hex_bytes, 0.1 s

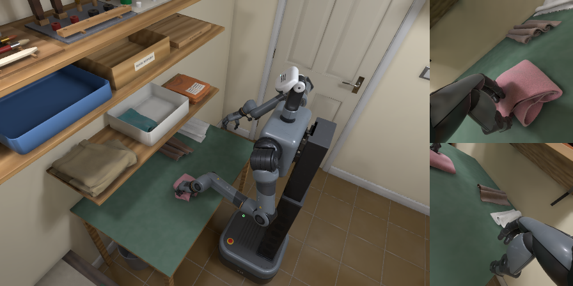R 195 1265 1418, -5 100 1, -100 -5 2, 48, tips 17 14 124, 27 79 125, 6 79 124, -15 79 121. L -75 1327 898, -1 100 1, 87 1 -49, 42, tips 17 -17 123, 26 -75 125, 6 -75 125, -15 -76 121. Base. Camera 1365, 5 71 70, 100 -7 0

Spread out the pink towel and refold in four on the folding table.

8008008008008008007EF8008008008008008008008008008008008007F67DF8097B67F97FE9008008008008008008008007F2800800800800800800800
